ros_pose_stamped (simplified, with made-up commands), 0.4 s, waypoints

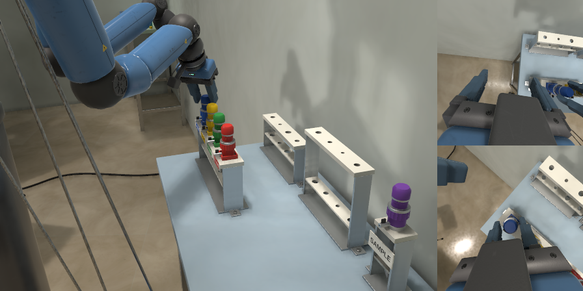R 411 201 206, 27 34 -90, 78 -62 0, 40. L 430 369 246, 52 -5 -85, -8 -100 1, 93. Base. Camera 192 -887 584, 20 88 -43, 97 -24 -4
right_pose: {position: {x: 0.4106, y: 0.2014, z: 0.2060}, orientation: {x: -0.878, y: -0.424, z: -0.200, w: 0.098}}
right_gripper: {position: 0.0405}
left_pose: {position: {x: 0.4298, y: 0.3693, z: 0.2457}, orientation: {x: 0.962, y: -0.036, z: 0.270, w: 0.014}}
left_gripper: {position: 0.0934}
base: {forward: 0.0000, left: 0.0000, turn_left: 0.000}

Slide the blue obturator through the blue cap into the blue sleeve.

right_pose: {position: {x: 0.4107, y: 0.2013, z: 0.2318}, orientation: {x: -0.878, y: -0.424, z: -0.200, w: 0.098}}
right_gripper: {position: 0.0805}
left_pose: {position: {x: 0.4297, y: 0.3693, z: 0.2455}, orientation: {x: 0.962, y: -0.036, z: 0.270, w: 0.013}}
